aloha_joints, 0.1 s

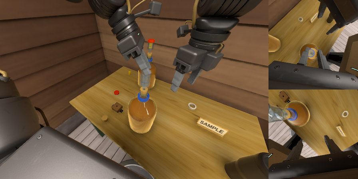R joints 144 7 -101 105 -71 50 -39, 393 -38 1135, 1 0 -100, 77 -64 1, 70. L joints -28 145 65 123 -34 38 124, 394 89 1163, 11 -50 -86, -98 -20 0, 28. Torso joints 629. Base. Camera 123 30 1328, 67 26 -70, 37 -93 0
[-0.484, 2.533, 1.136, 2.147, -0.598, 0.662, 2.160, 0.25, 2.514, 0.129, -1.766, 1.824, -1.232, 0.876, -0.685, 0.64, 0.629, 0.000, 0.000, 0.000]

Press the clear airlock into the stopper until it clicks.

[-0.486, 2.544, 1.150, 2.129, -0.627, 0.685, 2.153, 0.25, 2.517, 0.126, -1.770, 1.817, -1.235, 0.882, -0.692, 0.64, 0.627, 0.000, 0.000, 0.000]
